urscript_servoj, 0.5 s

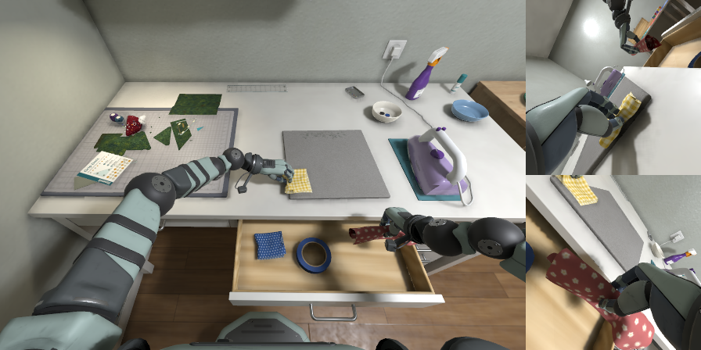R joints 61 92 101 131 42 31 -65, 394 -351 158, 0 -1 -100, 100 -1 0, 5, tips 11 24 105, 19 43 106, 4 41 104, -11 40 103. L joints 80 5 45 44 -31 -42 -84, 575 -82 149, 7 -50 -86, 5 86 -50, 0, tips 14 -37 102, 17 -49 105, 3 -48 104, -11 -44 102. Torso joints 747. Base. Head 0 52. Camera 129 -2 753, 61 0 -79, 0 -100 0
servoj([1.0582, 1.6056, 1.7692, 2.2783, 0.7366, 0.5439, -1.1311]) # right
rq_move(239) # right
set_thumb([0.011, 0.024, 0.105]) # right
set_index([0.019, 0.043, 0.106]) # right
set_middle([0.004, 0.041, 0.104]) # right
set_ring([-0.011, 0.040, 0.103]) # right
servoj([1.4031, 0.0942, 0.7876, 0.7601, -0.5483, -0.7262, -1.4594]) # left
rq_move(255) # left
set_thumb([0.014, -0.037, 0.102]) # left
set_index([0.017, -0.049, 0.105]) # left
set_middle([0.003, -0.048, 0.104]) # left
set_ring([-0.011, -0.044, 0.102]) # left
set_torso([0.747])
set_base([0.000, 0.000, 0.0000])
set_head([0.0009, 0.9073])

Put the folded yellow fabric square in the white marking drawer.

servoj([0.9722, 1.5667, 1.6452, 2.2048, 0.4911, 0.5922, -1.2847]) # right
rq_move(255) # right
set_thumb([0.014, 0.042, 0.100]) # right
set_index([0.017, 0.036, 0.103]) # right
set_middle([0.004, 0.040, 0.104]) # right
set_ring([-0.011, 0.038, 0.102]) # right
set_thumb([0.014, -0.041, 0.101]) # left
set_index([0.018, -0.045, 0.103]) # left
set_middle([0.003, -0.045, 0.103]) # left
set_base([0.000, 0.000, -0.0002])
